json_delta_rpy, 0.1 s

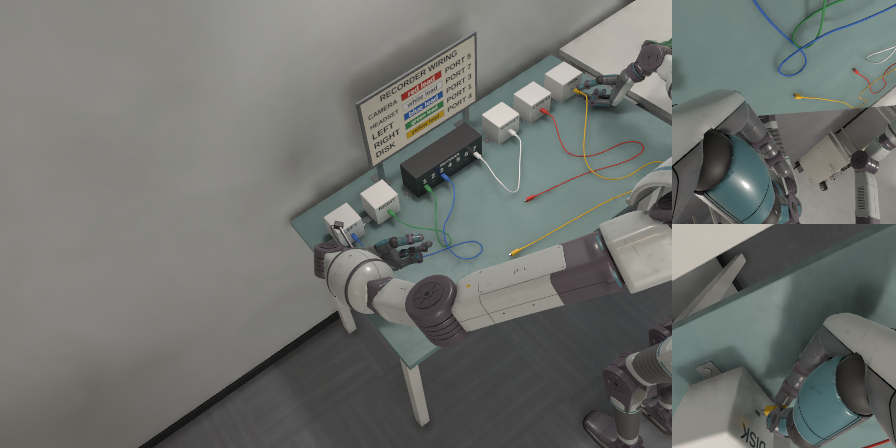R 753 -426 49, 81 54 -20, -27 5 -96, 0, tips 25 45 153, 24 70 155, 9 56 80. L 537 425 216, -49 -77 41, 18 37 91, 11, tips 21 -36 153, 23 -80 155, 9 -54 93. Base. Camera -248 924 1560, 58 -21 -79, -55 -81 -19

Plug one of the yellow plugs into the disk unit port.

{"right": {"position": {"x": 0.9, "y": -0.6, "z": -0.5}}}
